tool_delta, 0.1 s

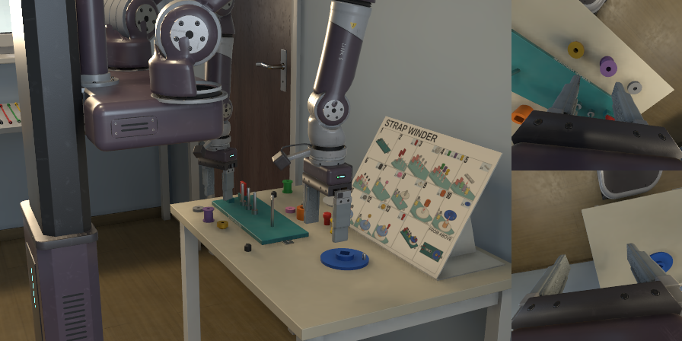R 127 458 1199, 0 100 0, -42 0 91, 94. L -100 565 1722, 0 100 -1, -79 1 62, 53. Base. Camera 629, 0 28 96, 100 0 0

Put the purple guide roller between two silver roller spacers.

R500500500 L516514508499501496500 B500500500
